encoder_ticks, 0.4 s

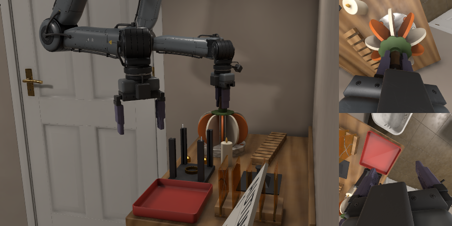R joints -39 -8 13 131 49 -92 -13, 160 -350 1050, 0 0 -100, -78 -62 0, 94. L joints -23 -3 11 112 -68 -88 -79, 258 230 988, 0 0 -100, -71 71 0, 27. Torso joints 716. Base. Camera 542 -1247 1310, -31 92 -23, 95 31 -3
1603,1958,2192,3543,2608,997,1906,94,1789,2019,2177,3323,1279,1049,1153,27,716,0,0,2048

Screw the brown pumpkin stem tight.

1603,1958,2193,3543,2608,997,1906,94,1790,2021,2177,3323,1269,1052,1137,0,716,0,0,2048
